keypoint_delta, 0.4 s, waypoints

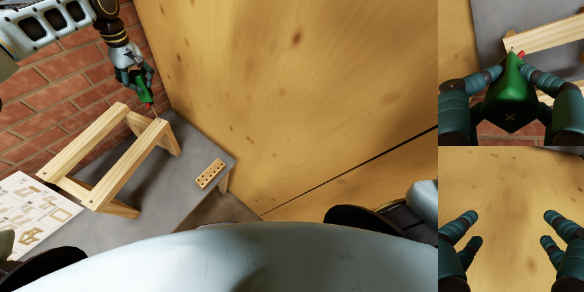R 9 39 329, 23 90 38, -85 -1 53, 78, tips 19 -47 131, 19 47 131, -19 47 131, -19 -47 131. L -267 339 447, 0 100 2, -67 2 -74, 16, tips 21 15 128, 19 -17 129, -19 -16 129, -19 17 129. Base. Camera 1596, 0 86 51, 100 0 0

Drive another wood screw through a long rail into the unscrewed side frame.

R499499500497500501505501497t500500500i500500500m500500500r500500500 L499496499511500513493500491t498465476i500549453m500549453r500450453 B500500500
